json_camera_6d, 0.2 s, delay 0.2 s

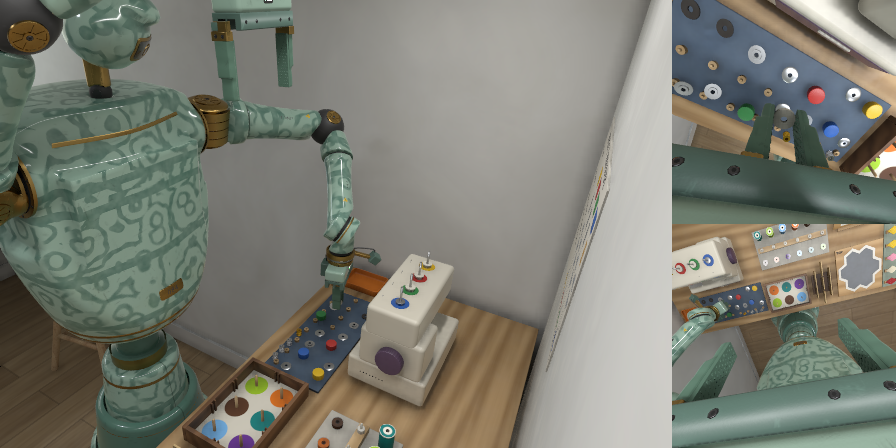R -107 -196 653, 1 90 44, -50 38 -78, 110. L 5 197 1189, -4 89 45, -24 43 -87, 22. Base. Camera 847, 4 -88 -46
{"right": {"position": [-0.107, -0.196, 0.653], "rotation": [0.867, 0.212, -0.451, -0.498, 0.384, -0.777], "gripper": 0.110}, "left": {"position": [0.005, 0.197, 1.189], "rotation": [0.970, 0.144, -0.198, -0.242, 0.431, -0.869], "gripper": 0.022}, "base": [0.000, 0.000, 0.000]}

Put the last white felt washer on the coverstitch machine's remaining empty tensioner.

{"right": {"position": [-0.107, -0.196, 0.652], "rotation": [0.867, 0.212, -0.451, -0.498, 0.384, -0.777], "gripper": 0.110}, "left": {"position": [0.027, 0.134, 1.114], "rotation": [0.970, 0.148, -0.195, -0.241, 0.431, -0.870], "gripper": 0.018}, "base": [0.000, 0.000, 0.000]}
